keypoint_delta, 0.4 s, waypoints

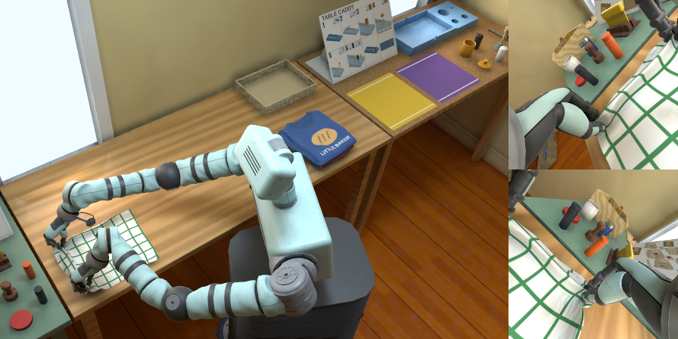R -533 1457 994, -2 100 -1, -82 -2 -57, 0, tips 12 31 105, 17 43 105, 3 41 106. L -425 1461 854, 0 100 0, 83 0 56, 1, tips 13 -30 105, 18 -42 106, 4 -43 106. Base. Camera 1491, 4 73 68, 100 -6 0

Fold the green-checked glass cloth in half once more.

R505489505503500501495500496t502518494i499490496m501494497 L504486503496501497503501502t501485495i499509496m500505497 B501501500
